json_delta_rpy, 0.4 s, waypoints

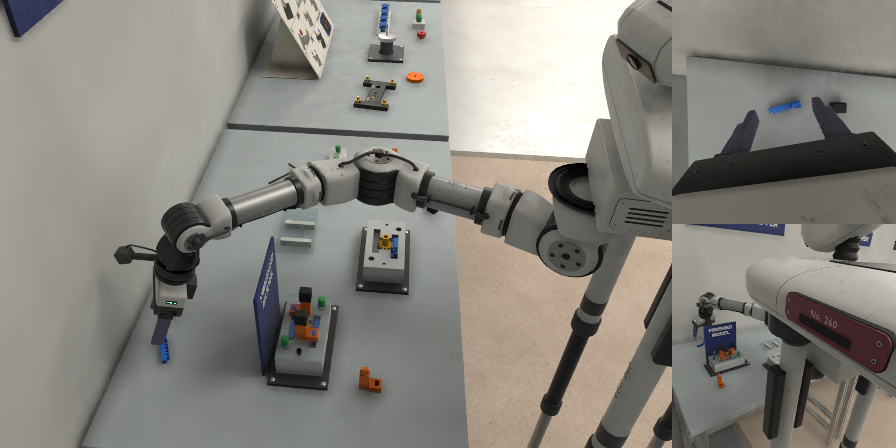R 944 180 80, 34 15 -93, 42 -91 1, 75. Base. Camera 474 860 952, 15 -75 -64, -98 -20 0

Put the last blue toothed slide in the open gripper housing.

{"arm": {"position": {"x": 1.2, "y": -1.1, "z": -6.1}, "rotation": {"roll": 0.0, "pitch": -0.3, "yaw": -0.1}}, "base": {"forward": -0.1, "left": -0.2, "turn_left": 0.0}}
